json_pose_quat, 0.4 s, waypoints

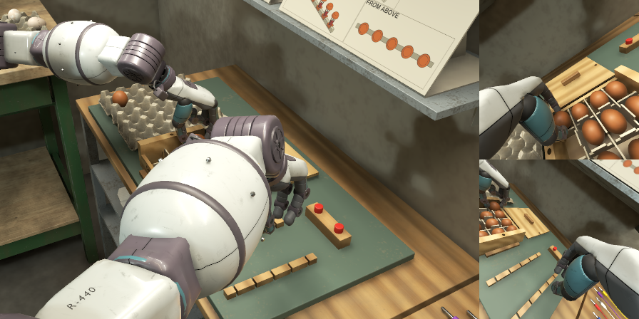R 718 -383 174, 0 0 -100, 96 29 0, 19, tips 21 38 153, 30 78 155, 6 77 155. L 800 29 85, 0 0 -100, -100 9 0, 20, tips 22 -30 153, 23 -86 155, 9 -56 79. Base. Camera 258 -919 801, 47 66 -58, 83 -56 2
{"right": {"position": [0.718, -0.383, 0.174], "rotation": [0.002, 0.594, 0.804, -0.001], "gripper": 0.019, "thumb": [0.021, 0.038, 0.153], "index": [0.030, 0.078, 0.155], "middle": [0.006, 0.077, 0.155]}, "left": {"position": [0.800, 0.029, 0.085], "rotation": [0.002, 0.675, -0.738, -0.001], "gripper": 0.020, "thumb": [0.022, -0.030, 0.153], "index": [0.023, -0.086, 0.155], "middle": [0.009, -0.056, 0.079]}, "base": [0.000, 0.000, 0.000]}

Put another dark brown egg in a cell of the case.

{"left": {"rotation": [0.001, 0.674, -0.738, 0.000], "thumb": [0.022, -0.029, 0.153], "index": [0.023, -0.087, 0.155]}}
